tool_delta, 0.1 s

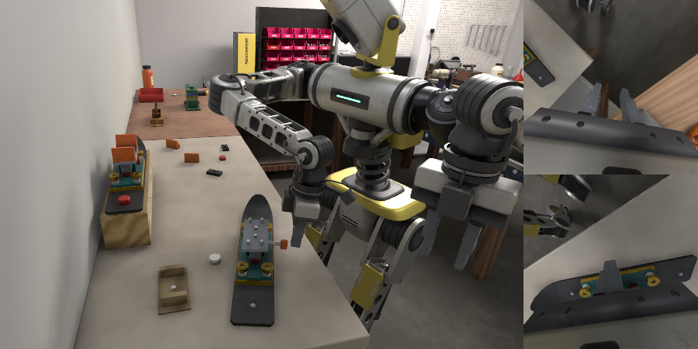R 91 456 641, -10 100 1, -3 0 -100, 0. L 265 298 402, 0 100 1, 75 0 -66, 34. Base. Camera 514, 1 42 91, 100 -3 0

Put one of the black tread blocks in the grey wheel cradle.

R494500501500500500501 B500500500
